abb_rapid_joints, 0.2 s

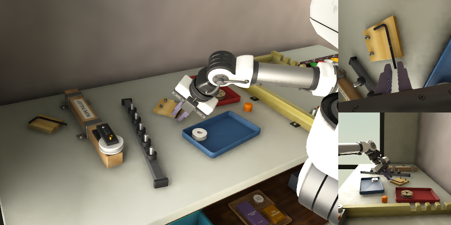R joints 77 91 -91 126 -112 63 -71, 739 -68 29, 54 11 -83, -66 -56 -50, 13. Torso joints 589. Camera 110 376 505, 71 -47 -52, -51 -86 6
MoveAbsJ [76.6,90.8,-91.2,126.0,-112.4,62.9,-71.1], vmax, fine, tool0;
g_MoveTo 12.5;
Set_torso [589.3];

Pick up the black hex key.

MoveAbsJ [76.2,90.4,-91.9,125.3,-113.2,62.6,-71.1], vmax, fine, tool0;
